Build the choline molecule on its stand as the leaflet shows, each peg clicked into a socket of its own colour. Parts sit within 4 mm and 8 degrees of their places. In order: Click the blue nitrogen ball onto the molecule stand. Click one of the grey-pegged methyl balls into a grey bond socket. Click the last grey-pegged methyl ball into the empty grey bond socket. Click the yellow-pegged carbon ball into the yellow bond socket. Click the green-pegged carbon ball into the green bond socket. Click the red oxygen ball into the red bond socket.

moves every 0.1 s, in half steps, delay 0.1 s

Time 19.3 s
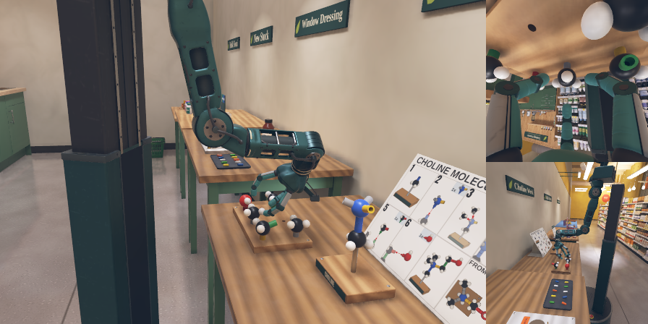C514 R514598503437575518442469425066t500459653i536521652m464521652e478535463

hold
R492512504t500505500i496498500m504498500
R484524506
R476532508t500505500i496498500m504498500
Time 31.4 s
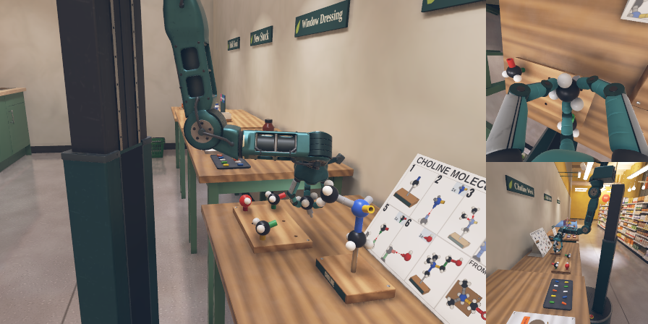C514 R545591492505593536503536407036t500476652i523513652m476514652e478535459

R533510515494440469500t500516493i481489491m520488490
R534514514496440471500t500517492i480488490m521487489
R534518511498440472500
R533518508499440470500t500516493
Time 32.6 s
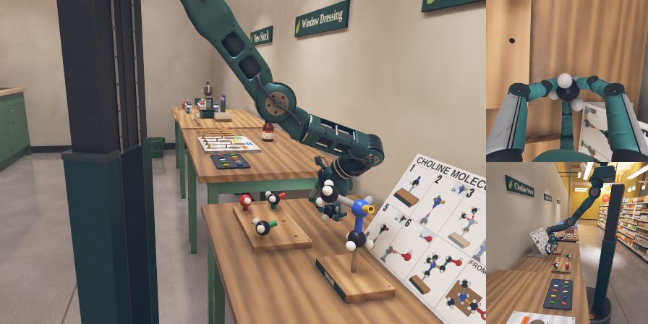C514 R562599494506588547600496495036t500476652i523513652m476514652e517517463

R509484480501434481500
R509480477501432484500
R507476476502432487500
R506472473502432487500
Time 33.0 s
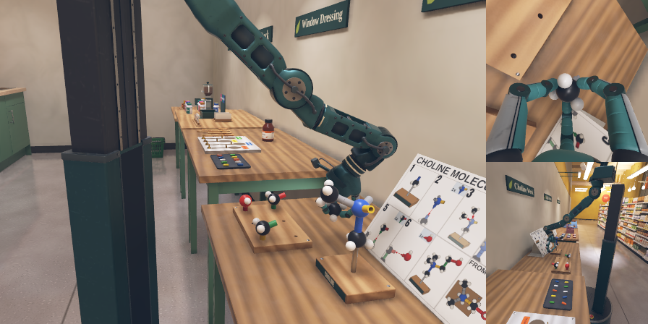C514 R564595489493587549589483543036t500476652i523513652m476514652e526510464

R506468473502432489500
R508466471501430491500
R510464471500430493500
R510464471501430496500
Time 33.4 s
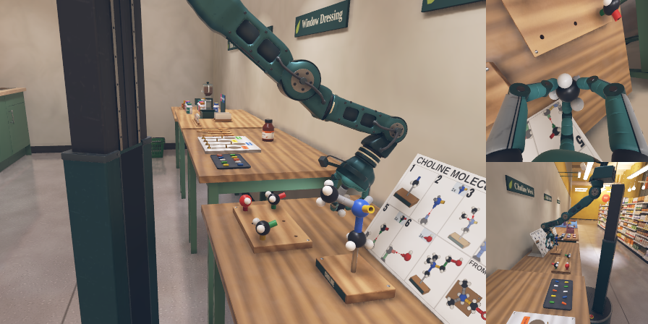C514 R565588482476588542555477580036t500476652i523513652m476514652e529506466

R514462473499432497500
R515462471500432500500
R517464471499430502500
R519464472498430503500
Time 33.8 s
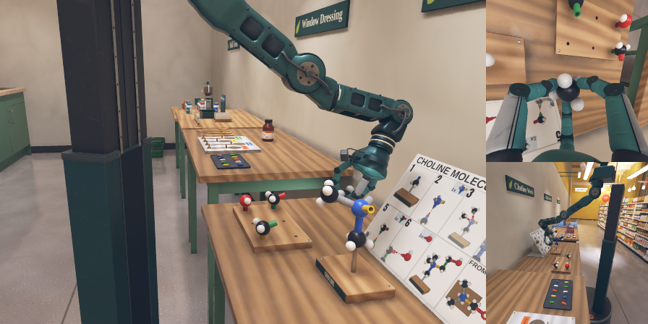C514 R568580476459588525508477597036t500476652i523513652m476514652e532502470

R521466473498430503500
R522468474497430505500
R522470474497432508500
R524472475497434508500
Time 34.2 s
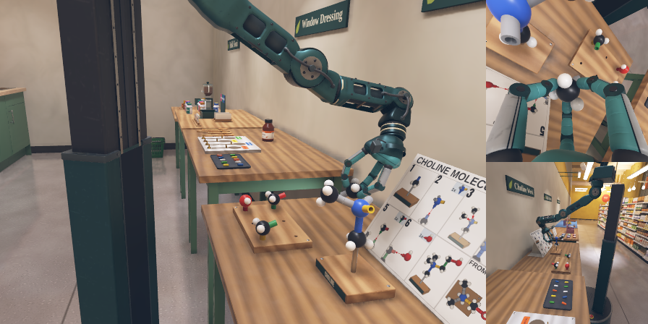C514 R572573469449586499461478589036t500476652i523513652m476514652e533500473

R527474478497434508500
R527478478496436509500
R526482479493438510500
R525484481493440510500
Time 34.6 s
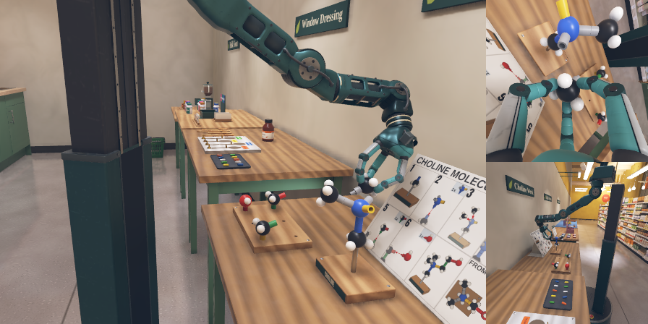C514 R579567463451581468422476558036t500476652i523513652m476514652e531501476

R522488481493446510500
R520490482494452508500
R514494483494460508500
R508498484495468507500t500511496i486493494m514491494
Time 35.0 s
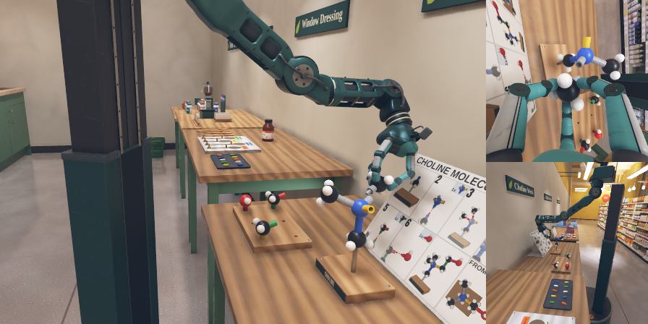C514 R583565459459577451410473533036t500476652i523513652m476514652e527506476

R501502488498482503500m514491494
R494504491m514490494
R495502494m514490493
R495502497
